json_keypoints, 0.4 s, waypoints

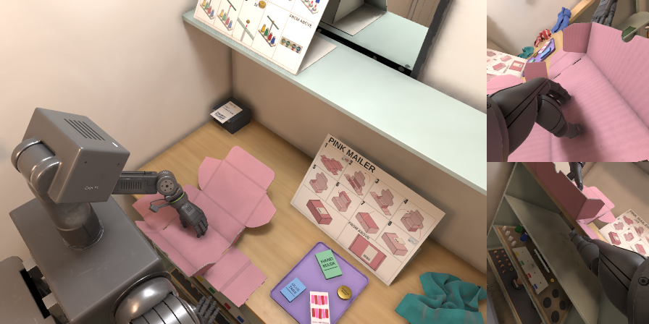R 180 -65 801, 21 12 -97, 84 48 25, 25, tips 47 87 63, 22 120 82, 3 129 85, -15 119 85, -33 104 71. L 348 186 865, -4 -3 -100, -27 96 -1, 49, tips 12 -8 104, 18 -70 105, 3 -70 105, -10 -71 102, -23 -73 92. Base. Camera 31 -453 2052, 42 49 -77, 76 -65 0
{"right": {"points": [154.3, -79.9, 916.9, 161.2, -76.2, 795.1, 198.7, -54.5, 806.1], "thumb": [47.1, 87.1, 62.7], "index": [22.1, 120.2, 81.6], "middle": [3.4, 128.5, 85.3], "ring": [-14.7, 119.1, 85.3], "little": [-33.4, 103.7, 71.3]}, "left": {"points": [352.2, 188.9, 984.8, 338.5, 219.3, 864.4, 357.2, 152.4, 865.4], "thumb": [12.4, -8.3, 104.3], "index": [17.7, -70.2, 105.0], "middle": [3.1, -70.5, 105.2], "ring": [-10.4, -71.0, 102.2], "little": [-22.9, -72.9, 91.9]}, "base": [0.0, 0.0, 0.000]}

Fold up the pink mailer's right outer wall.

{"right": {"points": [189.0, -57.0, 908.2, 195.7, -53.4, 786.3, 233.4, -31.6, 797.3], "thumb": [47.0, 87.1, 62.8], "index": [22.1, 120.2, 81.7], "middle": [2.9, 128.7, 85.3], "ring": [-15.3, 121.2, 82.2], "little": [-33.1, 104.1, 71.0]}, "left": {"points": [351.7, 188.2, 973.0, 335.4, 222.8, 853.1, 355.6, 149.7, 853.2], "thumb": [11.4, -7.4, 104.3], "index": [17.7, -69.9, 105.1], "middle": [4.0, -80.9, 107.6], "ring": [-10.4, -71.2, 102.2]}, "base": [0.1, 0.0, 0.000]}
